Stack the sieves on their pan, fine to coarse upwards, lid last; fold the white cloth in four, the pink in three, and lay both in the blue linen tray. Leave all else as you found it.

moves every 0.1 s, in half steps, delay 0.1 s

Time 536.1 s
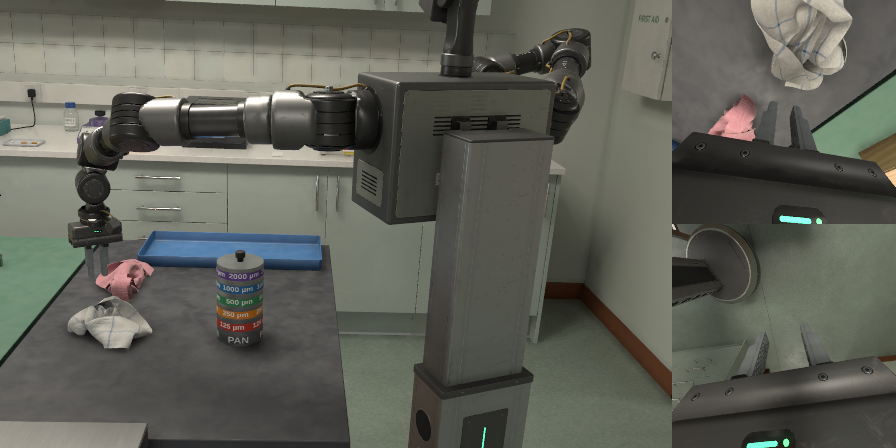C518 R596616716500600500486500599044e653525719 L367661634500600500418500443022e405562593

L495508462502476498500
L494510454504470498500
L496508448504466496500
L498508450504466496500
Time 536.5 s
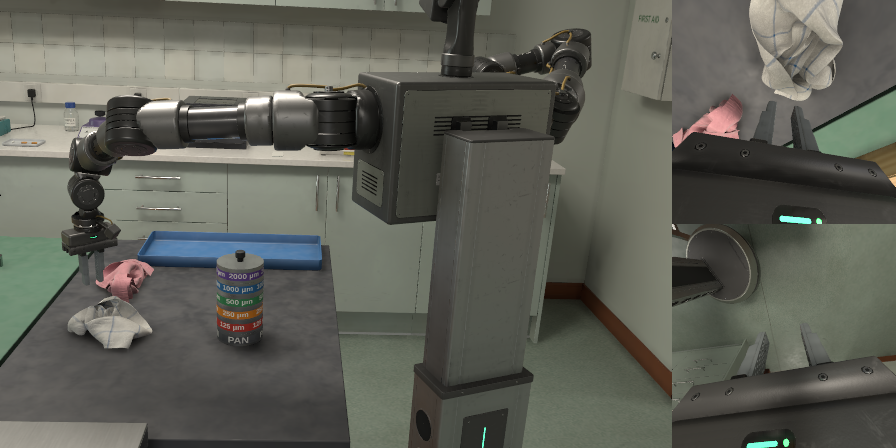C518 R596616716500600500486500599044e653525719 L367662626501600502428502430022e405563587

L496508448504466496500
L496508450504468498500
L496508450504466498500
L496508450504466496500
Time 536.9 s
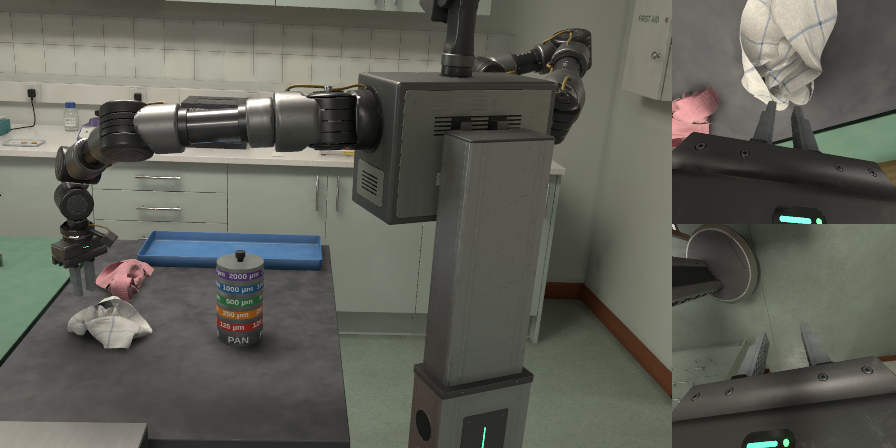C518 R596616716500600500486500599044e653525719 L366664614502600506451507413022e405563574

L496508454504470496500
L497508460502474498500
L497504472502480498500
L497502482502488498500
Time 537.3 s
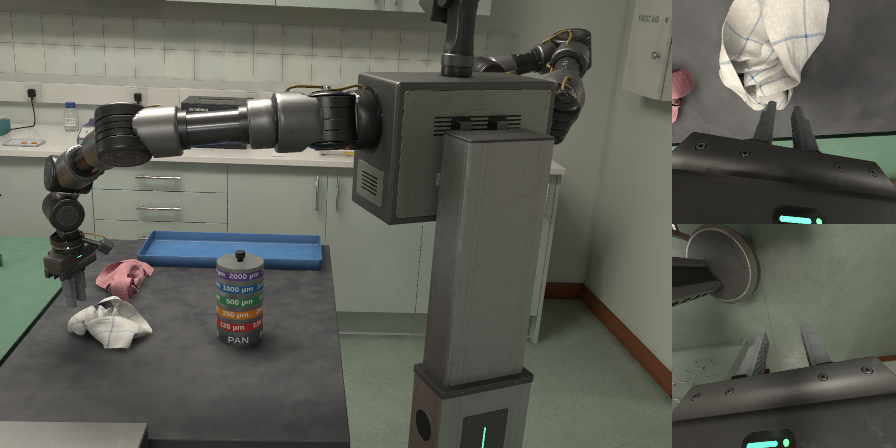C518 R596616715500600500486500599044e653525719 L365666604503600509471510405022e406563568

L498502490502494500500
hold
hold
hold
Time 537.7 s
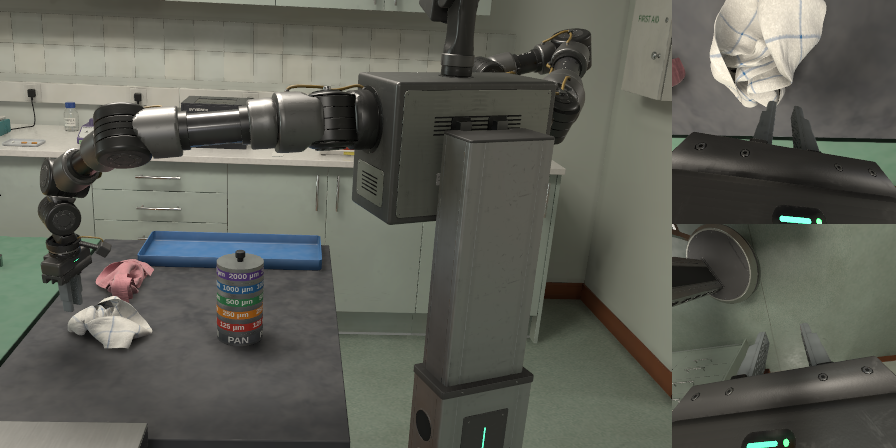C518 R596616716500600500486500599044e653525719 L364666603503599511476511404022e407563567

L502508502
L502518502
L500530504
L500540504
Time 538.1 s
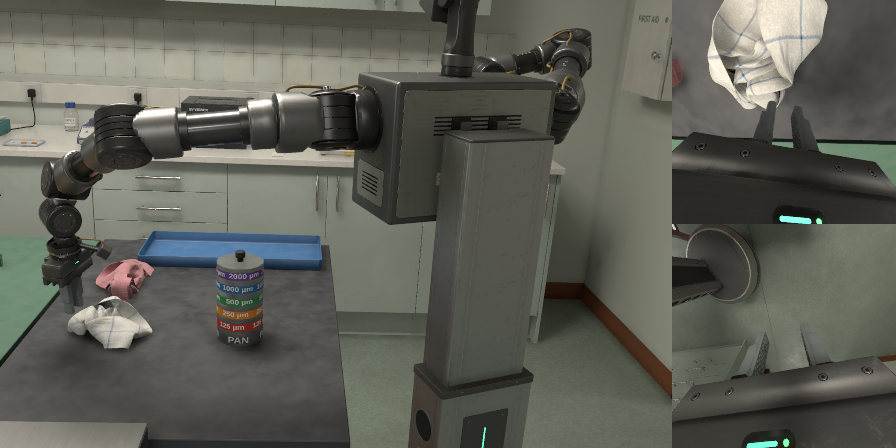C518 R596616716500600500486500599044e653525719 L365669603503599511476511404022e406565569

L500542504
L502540504
L502532504
L502522504500500500493
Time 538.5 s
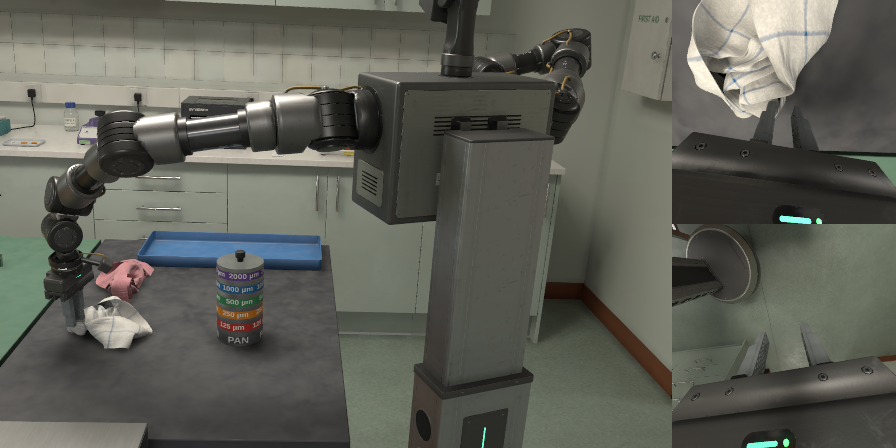C518 R596616716500600500486500599044e653525719 L365678604503599510475511404022e406570573

L502510502
L502502504500498500487
L500500506
L502500506500502500493
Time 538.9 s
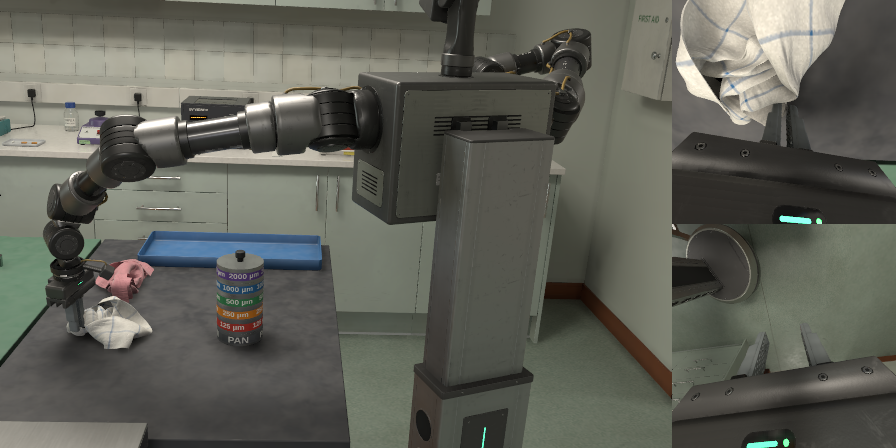C518 R596616716500600500486500599044e653525719 L365680605503599510476511403007e406571574

L502498506
L502498506500500500500
hold
hold
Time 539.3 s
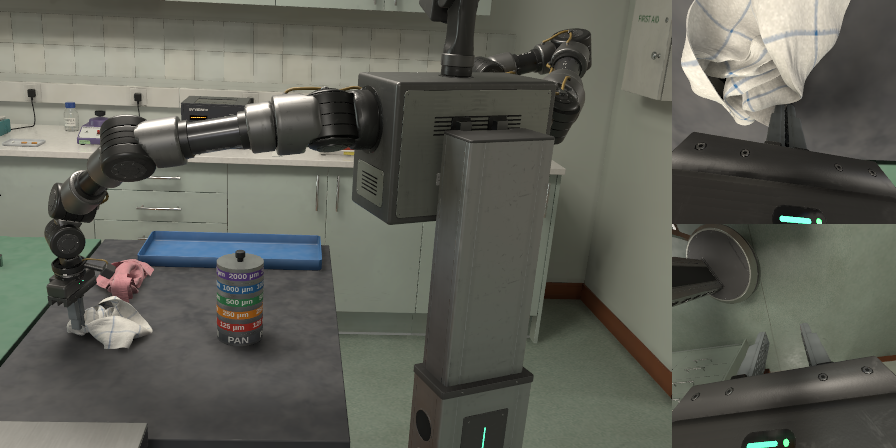C518 R596616716500600500486500599044e653525719 L365680606503599510476511404002e406571575

hold
L500488500
L500474500
L500450498
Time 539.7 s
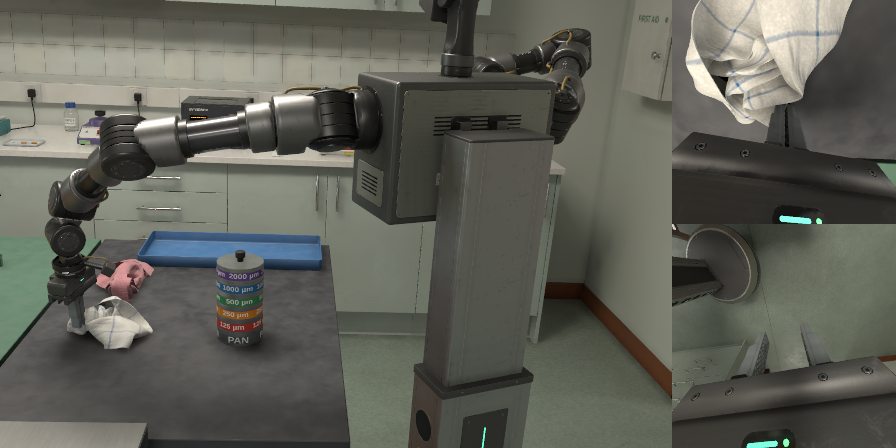C518 R596616716500600500486500599044e653525719 L365677606503599510476511404002e406569573

L502428500
L508410508
L515402517
L527404529498498500500
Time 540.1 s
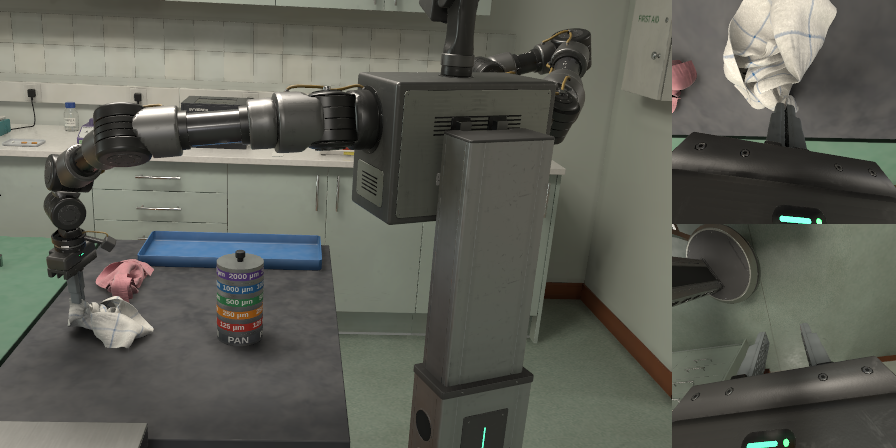C518 R596616716500600500486500599044e653525719 L367659608503599511476511404002e407561565

L539410539496496500500
L546416550496496500500
L548420554498496498500
L550422556498496498500
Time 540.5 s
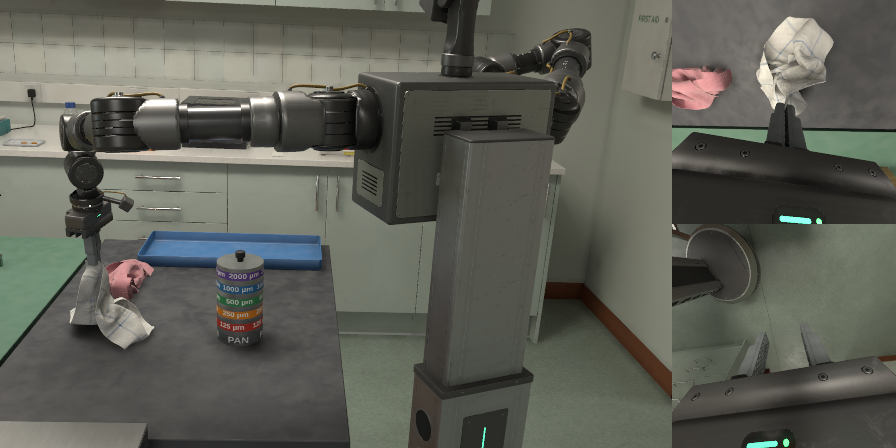C518 R596616716500600500487500599044e653525719 L376640617502600509478509403002e407557563

R500500500500500500540e498500500 L550428552498496500500e495480520
R496500498500500502540e498502500 L544440544498496500500e495470522
R492500498500500504540e502502500 L535454533e497466520
R490500496500500504540 L529460529498498498500e497466516
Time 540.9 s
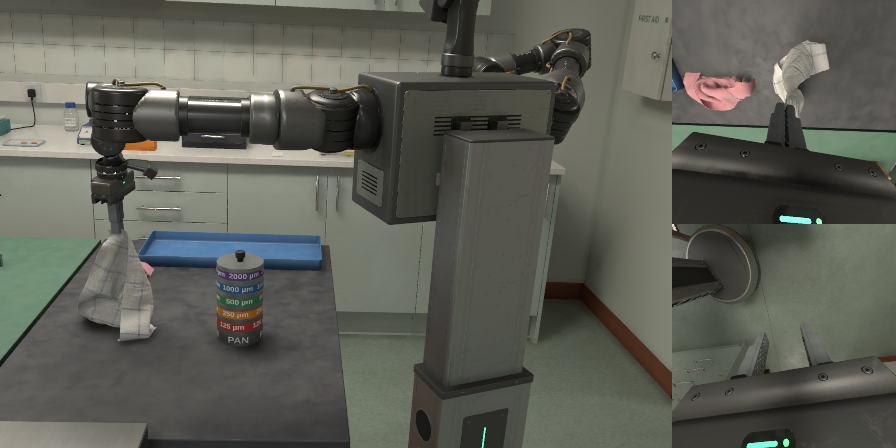C518 R595616715499600500486500599059e653525720 L385627627501600508481508402002e406551566

R482502493498500506540 L531458529e499460520
R464504487497500514536 L543446538498496500500e501446526
R445506482497500520500 L552432548e503438534
R429506477495500526500 L560426550498496500500e505436540
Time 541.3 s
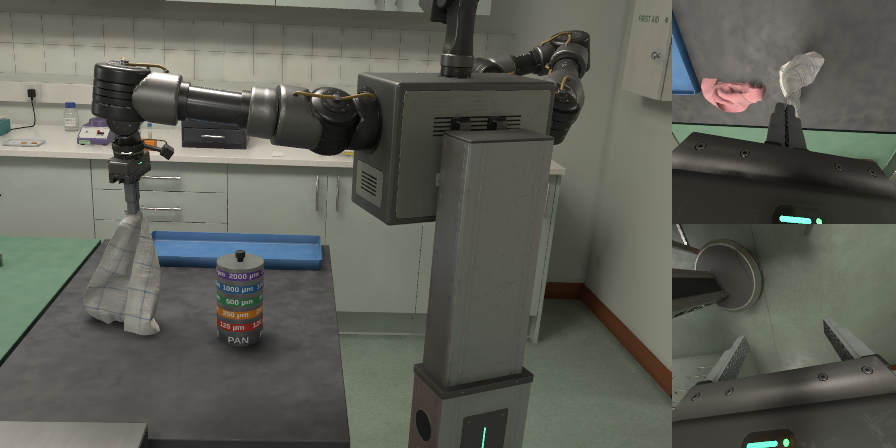C518 R587616713490599499487500599109e652527720 L394616635501600507483507402002e406540572

R421506473493500530500 L562428550498496498500e508434544
R417506473493500532500 L562430550498496498500e512434548
R415504471495500534500 L562432550498496500500e514438551
R415504471495500534500 L566436552498496500500e520430553
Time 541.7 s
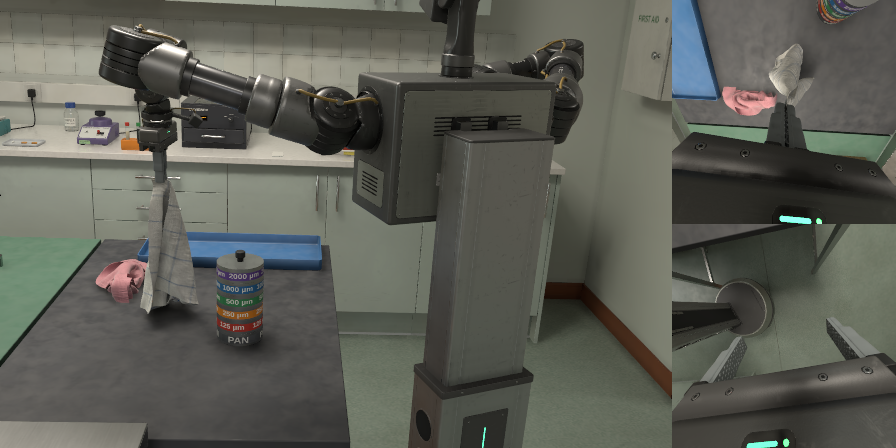C518 R572618708471595495487501599109e650532723 L406602644501600505486505401002e408530579

R415504471493500532500 L572440553498496498500e526428555
R415504471493500532500 L576444553498496498500e530436557
R415504471493500532500 L578450555498496500500
R417504473493500532500 L580456555498496500500e536442559
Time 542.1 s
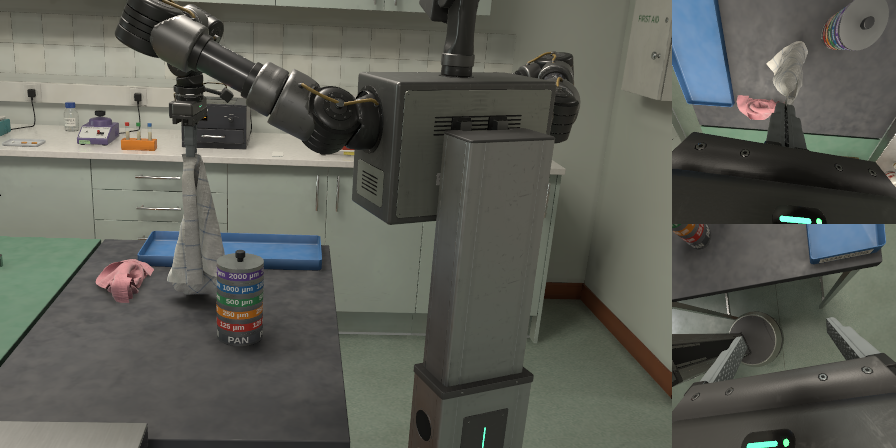C518 R551619701447584490486503599109e644543727 L424588657500600504489504401002e415512594

R419502473493500532500 L582462553498496498500e544440560
R427502475495500530500 L584468553498496498500e544452562
R437500480499500526500 L588472553498496500500e542462566
R456500486503500520500 L590476553500496500500e544468568
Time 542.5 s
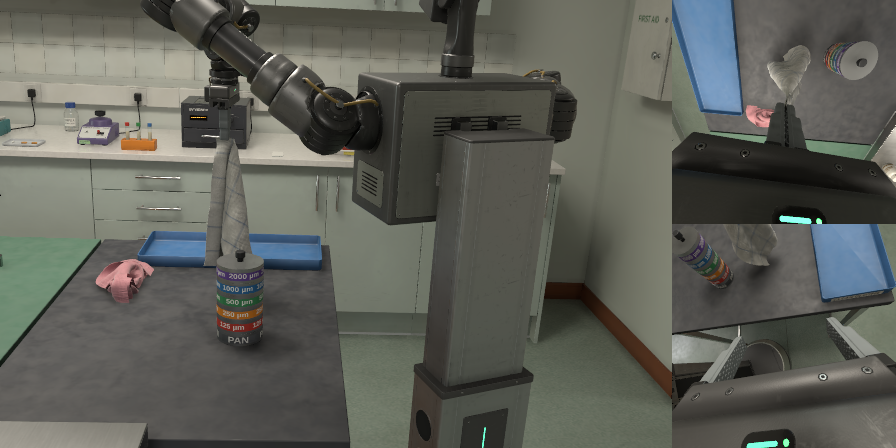C518 R535619696431571487485503599109e639555729 L442581669500600502492502400002e425501608

R474500493505500514500 L590482553500496498500e546474566
R490500496 L590482553498496498500
L588480551498496500500
L580482545
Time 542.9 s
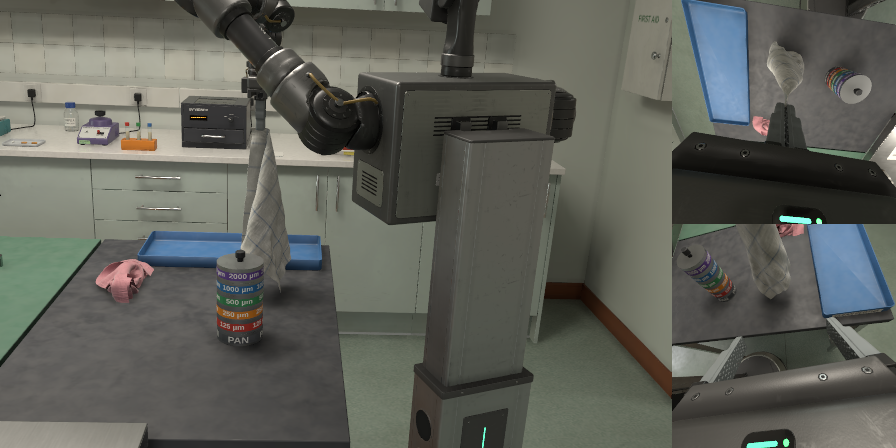C518 R532619695427567489485500599109e638558729 L462577680500600500495500400002e436495623

L569484539500498498500
L545490526498498498500
L525494515500498500500
L510498506
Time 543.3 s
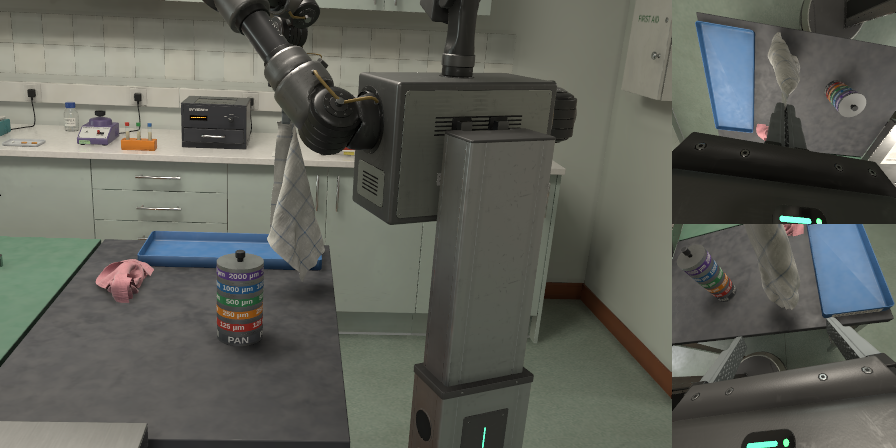C518 R532619695427567489485500599109e638558729 L473574686500600500497500400002e444494631

hold
hold
R500500500
hold
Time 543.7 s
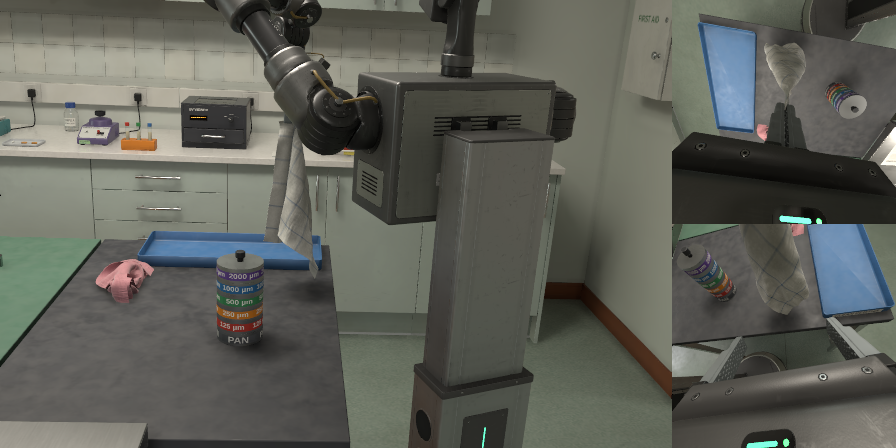C518 R532619695427567489485500599109e638559729 L473574686500600500497500400002e444494631

hold
hold
hold
hold
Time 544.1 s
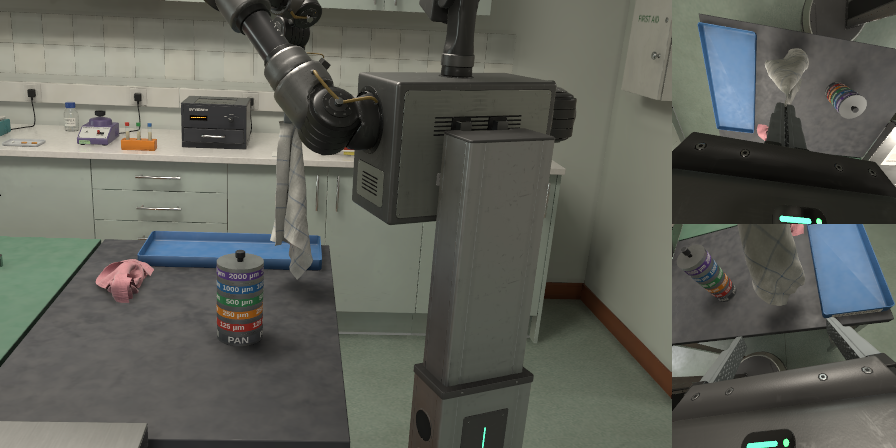C518 R532619695427567489485500599109e638559729 L473574686500600500497500400002e444494631

hold
hold
B501500500
B506500503
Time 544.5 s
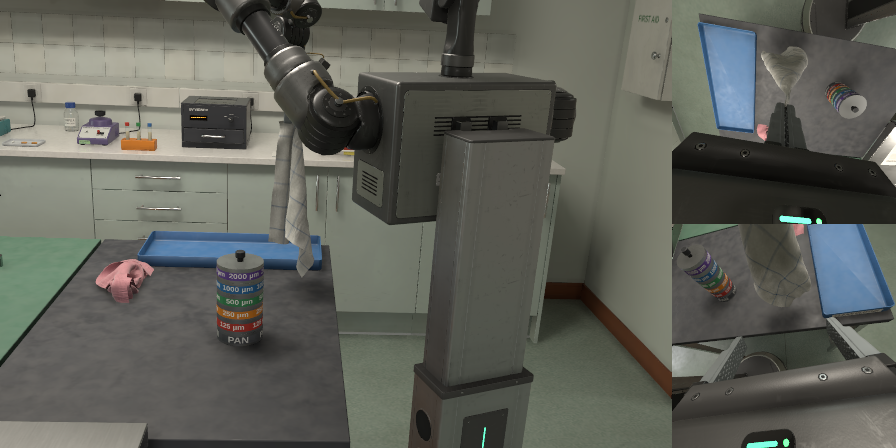C518 R532619695427567489485500599109e638559729 L473574686500600500497500400002e444494632

B516500508
B528500513
B538501518
B546501523
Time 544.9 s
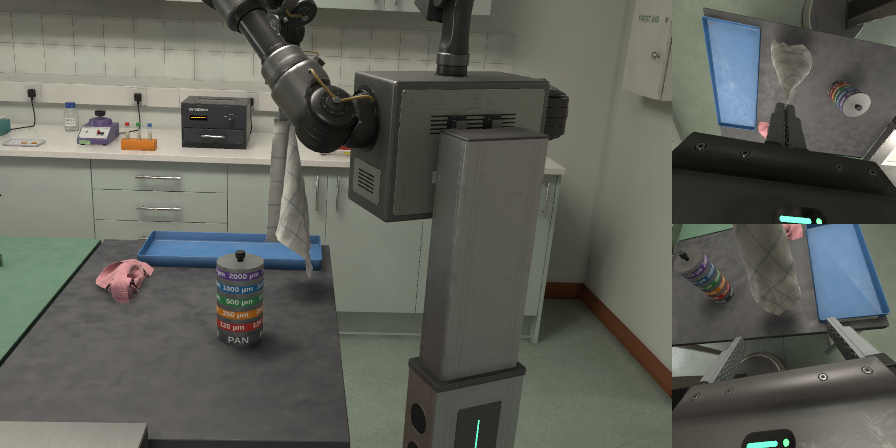C518 R524619703427567487482499598109e629559742 L466574692500600501500501400002e438494637

L494504508498498498500 B553501524
B560501526
L500500498 B562502529
B563502530
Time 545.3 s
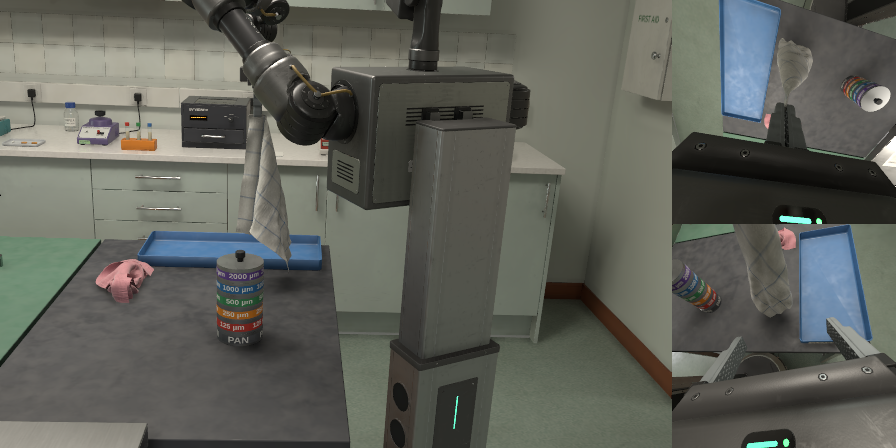C518 R504619723428567481474500596109e606559769 L447574707500600500509500400002e424494649

R496500500 B563502528
B561502526
B555501525
B548501521
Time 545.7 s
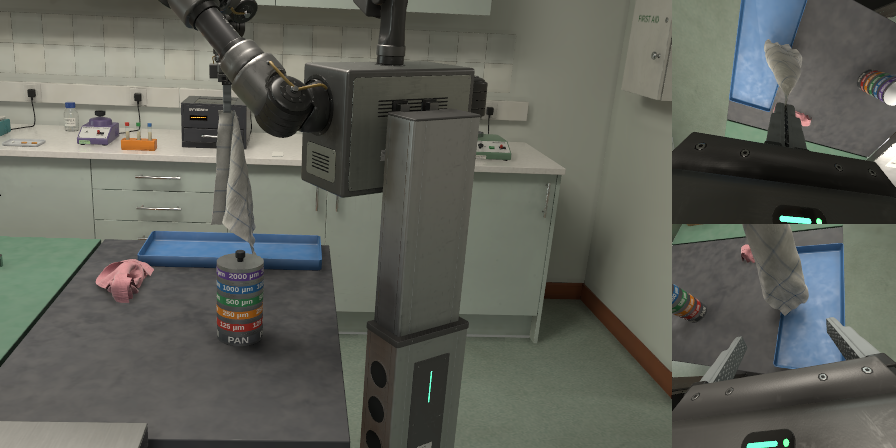C518 R481620742430567474466500594109e579558796 L426575722501600500518500402002e408494661

B540501519
R506496494 L506496494 B531501515
B521501509
B511500504
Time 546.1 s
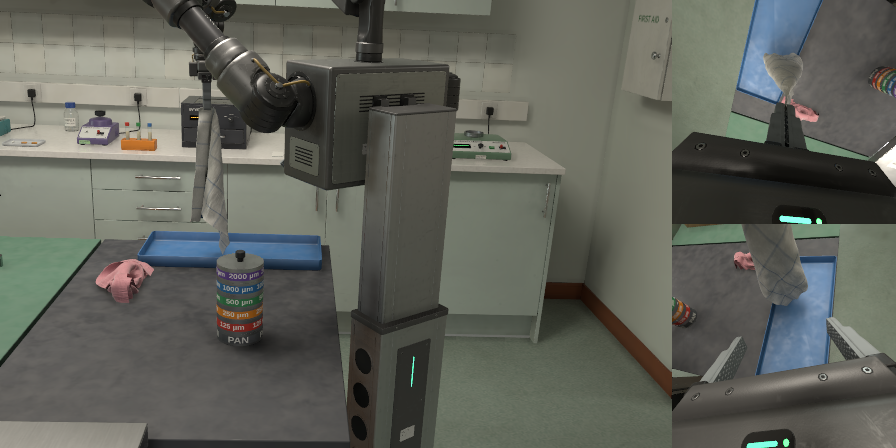C518 R469619750432567471461500592109e566558808 L415575728501600500522500402002e401494666

hold
R506498496
hold
hold
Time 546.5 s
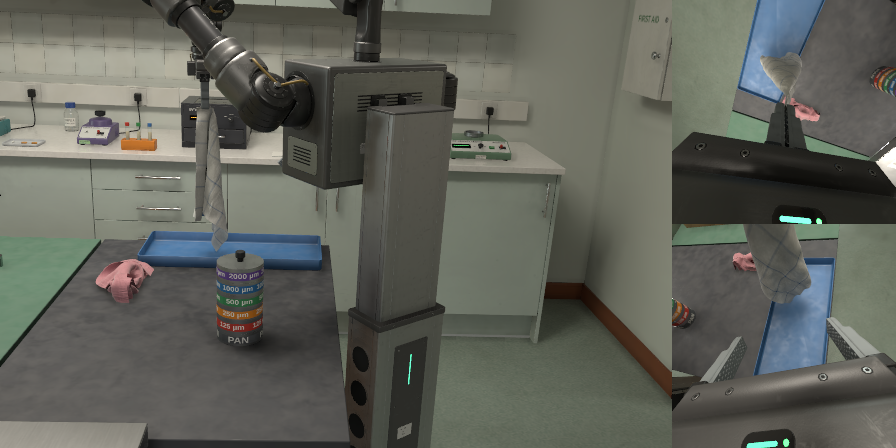C518 R469619751432567471461500592109e563558810 L414574728500600500522500403002e399494668

hold
hold
hold
hold
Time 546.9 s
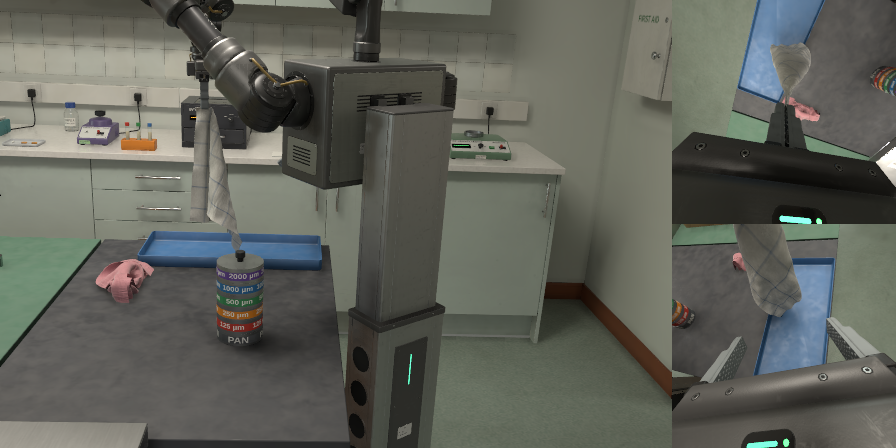C518 R468619751432567471461500592109e563559810 L414575728501600500522500403002e399494667

hold
hold
hold
hold
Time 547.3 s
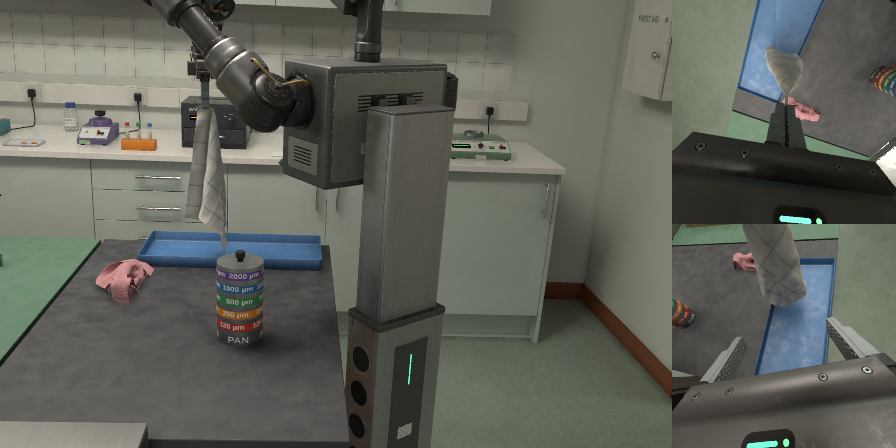C518 R468619751432567471461500592109e563559810 L414574728500600500522500403002e399494667

hold
hold
hold
hold
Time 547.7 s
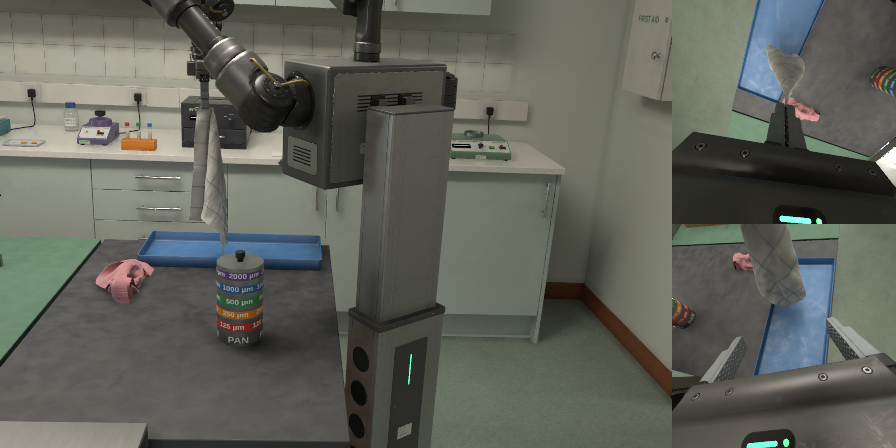C518 R468619751432567471461500592109e563559810 L414574728501600500522500403002e399494667

hold
hold
hold
hold
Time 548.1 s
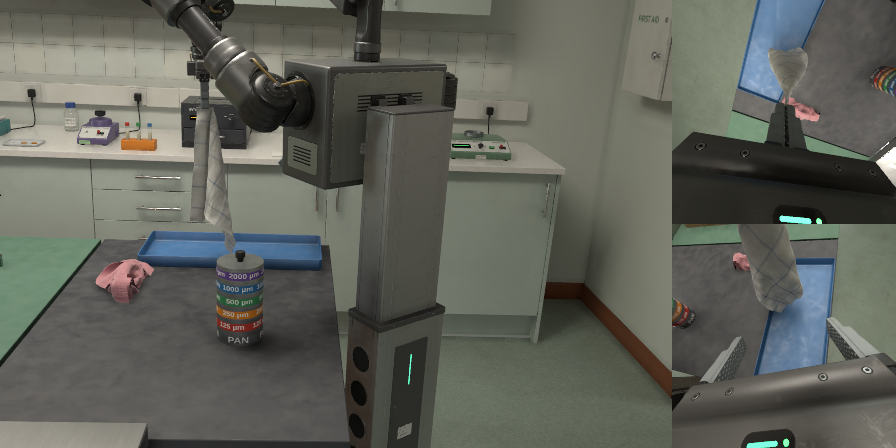C518 R468619751432567471461500592109e563559810 L414575728501600500522500403002e399494667

hold
hold
hold
hold
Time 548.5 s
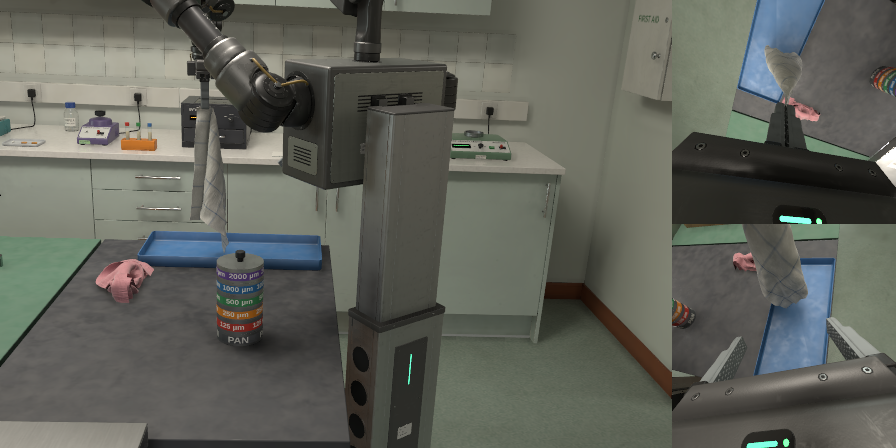C518 R468619751432567471461500592109e563559810 L414574728501600500522500403002e399494667

hold
hold
hold
hold
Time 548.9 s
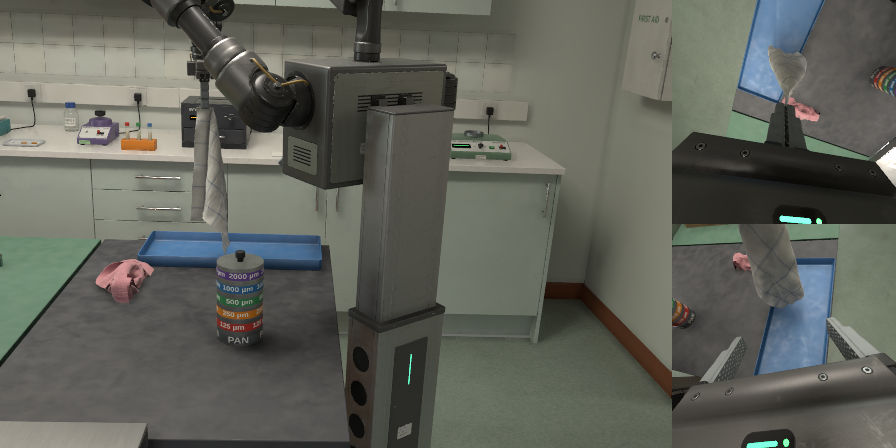C518 R468619751432567471461500592109e563559810 L414574728501600500522500403002e399494667

hold
hold
hold
hold
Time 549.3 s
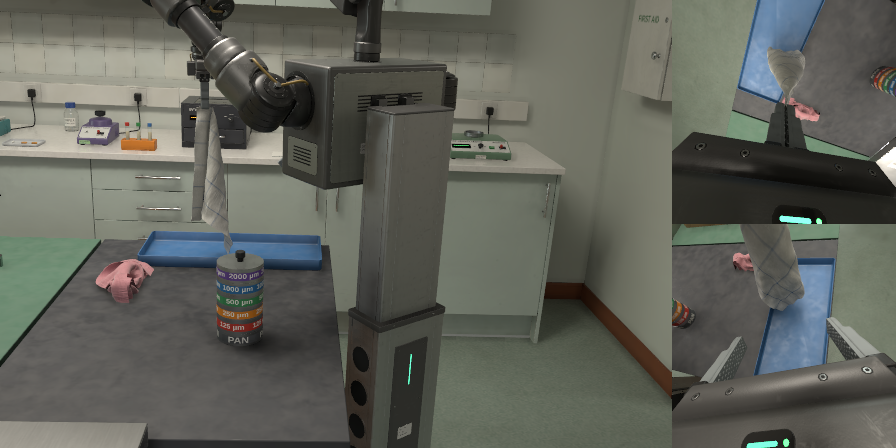C518 R468619751432567471461500592109e563559810 L414574728501600500522500403002e399494667

hold
hold
hold
hold
